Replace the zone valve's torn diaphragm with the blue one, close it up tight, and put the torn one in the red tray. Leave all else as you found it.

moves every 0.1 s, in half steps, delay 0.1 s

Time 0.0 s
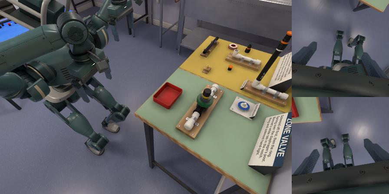C551 R453600343499600500453500412110e386557311 L470592420500600499452500412110e467557493

hold
R500496500 L500496500
R500484500e500484500 L500484500e500484500
R500468500e500468500 L500470500e500468500
R500456500e500458500 L500456500e500458500
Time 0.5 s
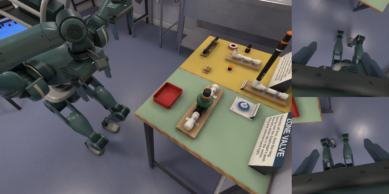C551 R453597343499600500453500412110e386556311 L470589420500600499452500412110e467556493

R500448500e500456502 L500448500e498456498
R500452500e500456502 L500452500e498456498
R500458502e500458500 L498456500e500458500
R500460500e500458500 L500460500e500458500
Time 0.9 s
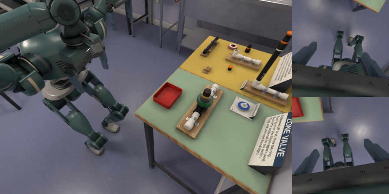C551 R453587343499600500453500412110e386547312 L470579420500600499452500412110e466546493

R500460500e500458500 L500460500e500458500
R500460500e500458500 L500460500e500458500
R500458500e500458500 L500458500e500458500
R500458500e500460500 L500458500e500460500
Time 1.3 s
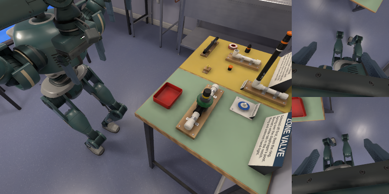C551 R453578344499600500453500412110e386537312 L470570420500600499452500412110e466537493

R500464500e500462498 L500464500e502462500
R500478500e500466496 L500478500e504466502
R500492500
hold
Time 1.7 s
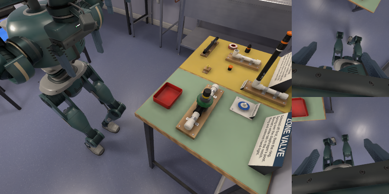C551 R453572344499600500453500412110e386529311 L470563420500600499452500412110e467529493

hold
hold
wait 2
R500500498500502500500
R500504494500508500500
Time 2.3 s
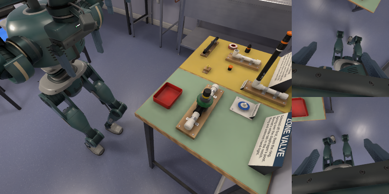C551 R453572344499600500453500412110e386529311 L470563420500600499452500412110e467528493

R498508490502514500500e499512488
R499512486502522500500e499520480
R497516480504528500500e497524476
R497520476504536500500e495526474
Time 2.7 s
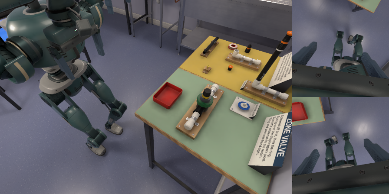C551 R453573342499600501444500417110e386531309 L470563420500600499452500412110e467528493

R495522472504542500500e493532472
R494526468504548502500e492538468
R494530464506554502500e490542465
R492534462506560502500e486544465
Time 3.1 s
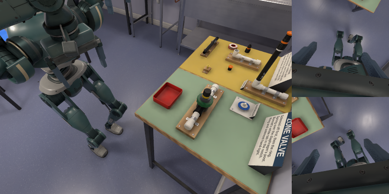C551 R452578336500600504421502438110e385538303 L470563420500600499452499412110e467528493

R488538457504566502500e482548465
R486540455504570502500e478552465
R484542453504572504500e476554467
R480544451504576504500e471554471
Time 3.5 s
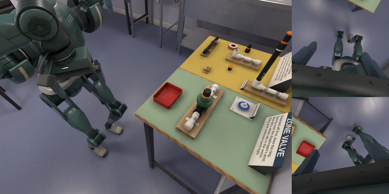C551 R449586327501600507402502483110e381548295 L470563420500600499452499412110e467528493

R479544449504580504500e467552474
R475544449504582506500e465554476
R471546448502582506500e463552480
R468546450502582506500e459548484
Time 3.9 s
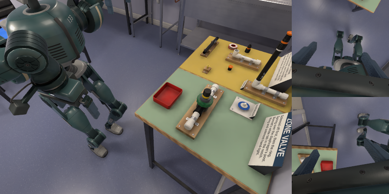C551 R445596316502600509409499541110e374560289 L470563420500600499452499412110e467528493

R466542452500580506500e459544488
R464540452500578506500e458540492
R462540456498576506500e456538494
R462536458498572506500e460530498
